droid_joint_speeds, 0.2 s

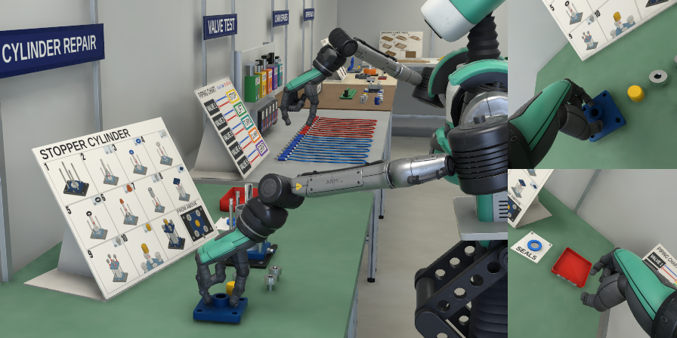R joints 55 77 -28 128 71 -86 43, 447 -288 230, 0 0 -100, 100 -1 0, 23, tips 15 20 124, 15 73 125, 6 44 75, -10 40 66, -22 39 60. L joints 104 90 -115 112 63 -41 34, 474 402 33, 0 0 -100, -100 1 0, 17, tips 16 -25 125, 15 -70 125, 7 -45 63, -10 -43 56, -22 -42 51. Torso joints 268. Base. Camera 178 1563 525, 20 -96 -22, -98 -20 0

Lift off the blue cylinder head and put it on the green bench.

[0.00, 0.00, 0.00, 0.00, 0.00, 0.00, 0.00, 0.76, 0.000, 0.000, 0.000, 0.000, 0.000, 0.000, 0.000, 0.000, 0.000, 0.000, 0.000, 0.000, 0.000, 0.000, 0.000, 0.00, 0.00, 0.00, 0.00, 0.00, 0.00, 0.00, 0.76, 0.000, 0.017, 0.000, 0.000, -0.013, 0.000, 0.000, 0.003, 0.033, 0.001, 0.002, 0.019, -0.003, 0.003, 0.012, 0.000, 0.000, 0.000, 0.00]
